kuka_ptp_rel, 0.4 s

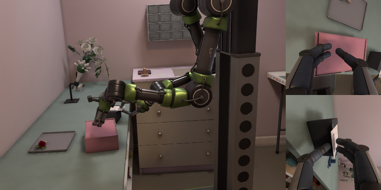R joints -11 -31 109 -27 -45 43, 440 -259 76, 93 -33 -18, 17 -5 98, 12, tips 0 -15 145, 12 15 146, -12 13 146. L joints -3 5 98 56 -76 86, 590 73 133, 43 -27 -86, -1 -96 29, 9, tips 0 14 145, 12 -12 146, -12 -13 146. Torso joints 653. Base. Camera 552 1369 614, -14 -95 -27, -99 15 -5

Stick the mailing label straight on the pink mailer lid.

R: GRIP(3.2)
R: SET_thumb({thumb_x 0.0, thumb_y 4.6, thumb_z 0.2})
R: SET_index({index_x 0.0, index_y -5.2, index_z 0.2})
R: SET_middle({middle_x 0.0, middle_y -5.6, middle_z 0.5})
L: GRIP(9.8)
